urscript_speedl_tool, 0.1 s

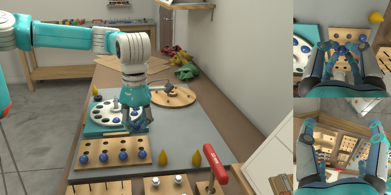R -269 105 201, 0 100 0, 40 0 92, 126, tips 0 -73 123, 72 0 123, 0 72 123, -72 0 123. L -34 343 514, 0 100 0, 80 0 -60, 21, tips 0 17 123, 17 0 123, 0 -18 123, -18 0 123. Base. Camera 425, -1 45 89, 100 2 0

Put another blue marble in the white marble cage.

speedl(in_tool([0.000, 0.000, 0.000, 0.00, 0.00, 0.00]), a=5) # right
rq_move(0) # right
set_thumb([0.000, 0.000, 0.000]) # right
set_index([0.000, 0.000, 0.000]) # right
set_middle([0.000, 0.000, 0.000]) # right
set_ring([0.000, 0.000, 0.000]) # right
speedl(in_tool([0.095, -0.197, -0.069, -0.02, 0.01, -0.11]), a=5) # left
rq_move(241) # left
set_thumb([0.000, 0.000, 0.000]) # left
set_index([0.000, 0.000, 0.000]) # left
set_middle([0.000, 0.000, 0.000]) # left
set_ring([0.000, 0.000, 0.000]) # left
set_base([0.000, 0.000, 0.00])
